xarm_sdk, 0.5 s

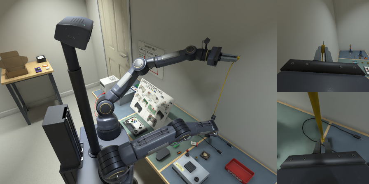R 747 27 72, 38 43 -82, 75 -66 1, 11. L 750 6 652, 70 -72 5, -67 -67 -33, 11. Base. Camera 88 -637 980, 19 81 -56, 97 -24 -2
right.set_servo_cartesian([747.1, 27.4, 72.0, 179.4, -35.1, 49.2])
right.set_gripper_position(86)
left.set_servo_cartesian([750.2, 6.0, 651.7, -81.4, -70.8, -144.0])
left.set_gripper_position(84)
base.move(0.0, 0.0, 0.0)

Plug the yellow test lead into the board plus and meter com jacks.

right.set_servo_cartesian([747.2, 27.6, 77.0, 179.4, -35.1, 49.2])
right.set_gripper_position(0)
left.set_servo_cartesian([745.1, 5.5, 646.9, -82.6, -71.5, -142.9])
left.set_gripper_position(0)
